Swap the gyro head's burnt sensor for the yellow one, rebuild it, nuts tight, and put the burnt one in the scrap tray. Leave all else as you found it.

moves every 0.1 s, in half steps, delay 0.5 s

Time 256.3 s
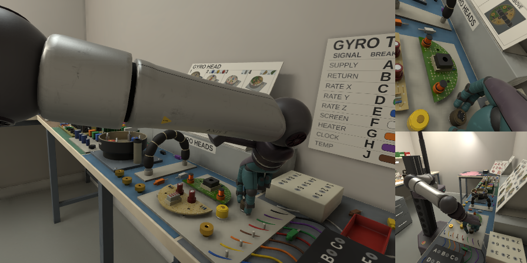C513 R532566364500600500505500600033t515523624i525571625m506572625r490541558l478541553e454502302

Rr500500502l500500501
Rr500500502
hold
hold
R496496502
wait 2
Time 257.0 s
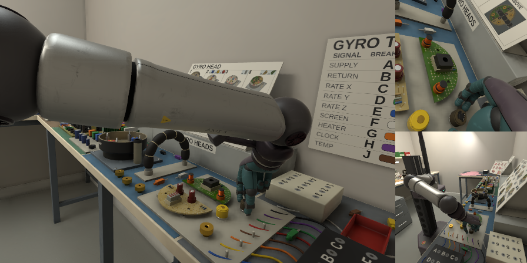C513 R532566364500600500505500600035t515522624i524572625m506572625r490540566l478539559e454502302

hold
R496468500e498492498
R494440498500504500500
R478426491500530500500
R459438483500560500500
R437458474500590500500
R427478470500602500500
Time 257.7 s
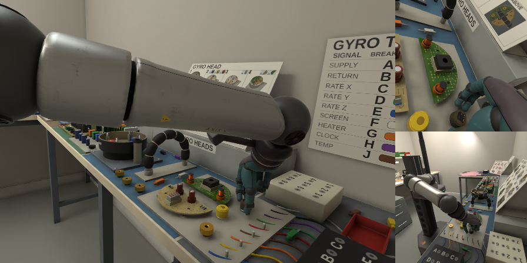C513 R532566365500600500505500600035t515522624i524572625m506572625r490540566l478539559e454501302

R433502472502592500500
R449516479502570498500
R472518487502542498500
hold
hold
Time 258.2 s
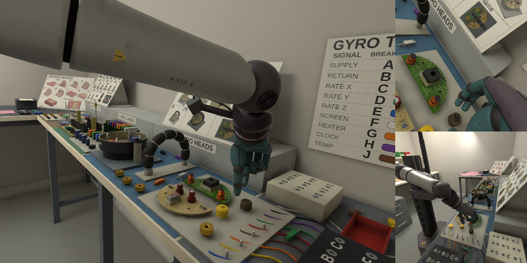C513 R525554362500600499541501591035t515522624i524572625m506572625r490540566l478539559e445486292

hold
hold
R500516496
R504534492498498502500e516526492
R504544492
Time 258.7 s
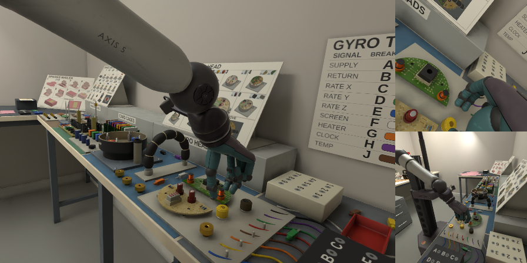C513 R517556358500600501574499567035t515522624i524572625m506572625r490540566l478539559e432465294

R504538494
R500530498
R498524500
R496516500
hold
hold
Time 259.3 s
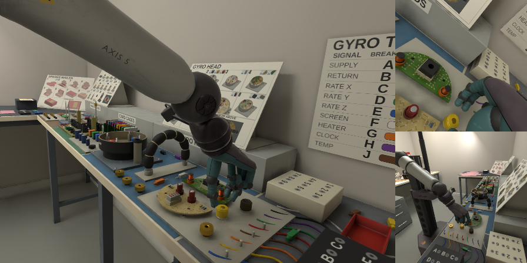C513 R518561357499600500573501568035t515522624i524572625m506572625r490540566l478539559e434468293

Rt500505500i500496500m500495500
hold
Rt500505500i500496500m500495500
Rt500504500i500496500m500495500
Rt500504500i500496500m500495500
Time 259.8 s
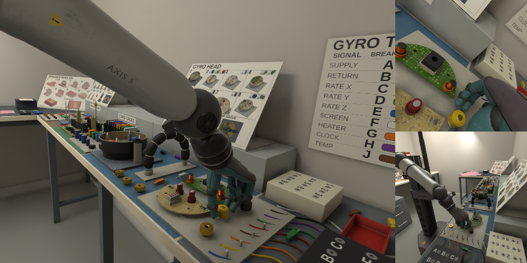C513 R518566357499600500573501568035t515522624i524572625m506572625r490540566l478539559e436471293

Rt500504500i500496500m500495500
Rt500499500i500496500m500501500
R498498500i500495500m500501499
Rt500506499i499498500m500496499
Rt501518495i499495498m500491497r500500498l501500498
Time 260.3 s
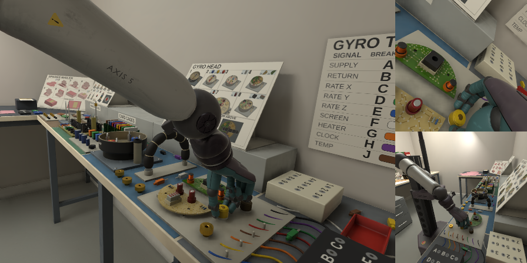C513 R518566357499600500573501568024t515527624i524567625m506566625r490540566l478539559e436471293

Rt502520494m500491497r500500497
Rt502520493i499492497m499491496r500500497l501500497
Rt502520494i498491497m499489496r500500497
Rr500500497l501500497
Rr500500497
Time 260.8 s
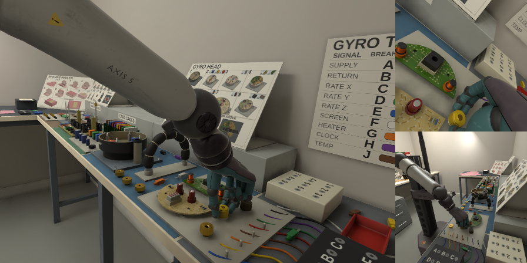C513 R518566357499600500573501568021t515527625i524562626m506564625r490540566l478539559e436471293

Rr500500497l500500498
R498492500r500501497l500500498
R498464500
R492432506500498498500r500501498l500501498
R467410533500484498500
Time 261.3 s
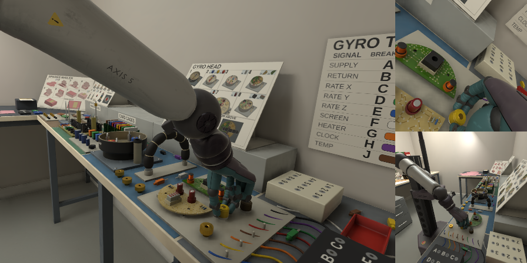C513 R518566357499600500573501568018t516530624i524563625m506563625r490540562l479539556e436471293

R438408566500466500500
R413416593500452502500t501519494m500489495r500501499l500501499e480484491
R401424605500446502500t501521493
R397428609500444500500t501523492i498489496m500487494r499502499l500501499
R395430611502442500500t502526491i498488496m499486494
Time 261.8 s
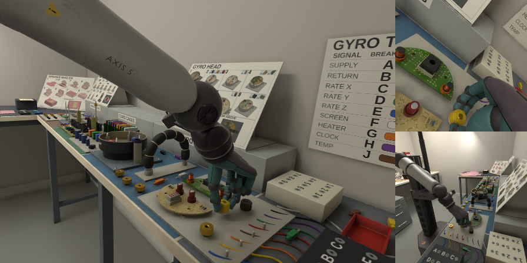C513 R518561357499600500573501568018t516530624i524563625m506563625r490541558l479540553e434468293

R395430611502442502500t502527489i498487495m499485493
R395432611500442502500e521504525
R393442615500442502500
R389456617500440500500
R387476619502438502500
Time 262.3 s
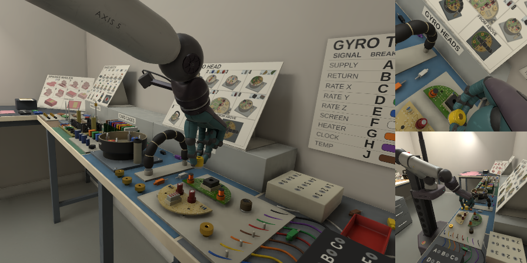C513 R501543375500600499548501588018t515530624i524563625m507563625r490542556l478541551e429463293

R387490619502438502500t502524492i498489497m499486494
R387508619502438502500t501519494i499492497m499489495e562536582
R387518619500438500500e563540596
R387530617500438500500i499492497m500489495
R389536615500440500500
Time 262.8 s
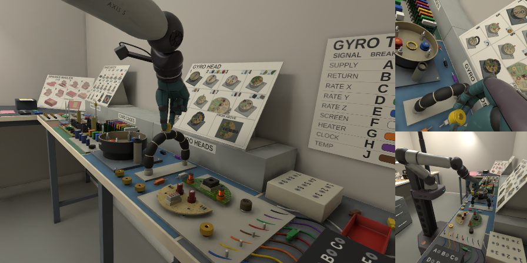C513 R479530400500600499506501600017t515530624i524562625m506563625r490543556l478542551e434463299

R397546607502444500500t501521493
R409556595502450500500t501523492i498490497m500487494
R438570562502466500500t502526491i498489497m500486494
R467576531t502527490i498488496m500485493e523550545
R490558506
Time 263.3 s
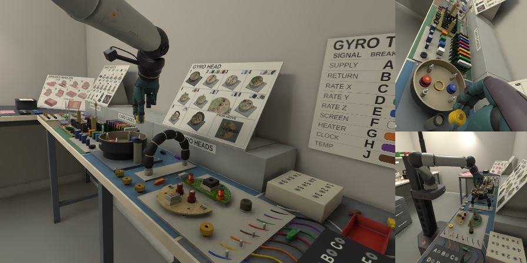C513 R455532426500600499460501591018t515530624i524562625m505563625r490543556l478542551e446470318

hold
Rt502525492i498490497m499486494
Rt501519494i498493498m499489495
hold
hold
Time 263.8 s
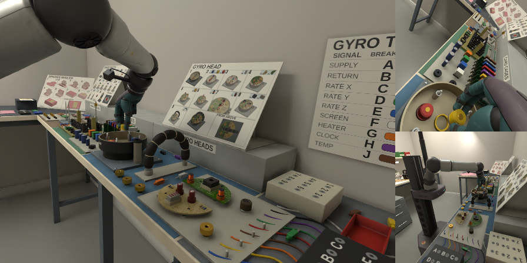C513 R438545445500600499432500574017t515530624i524562625m506563625r490543556l478542551e454480340

hold
R500498498
hold
hold
R500504496
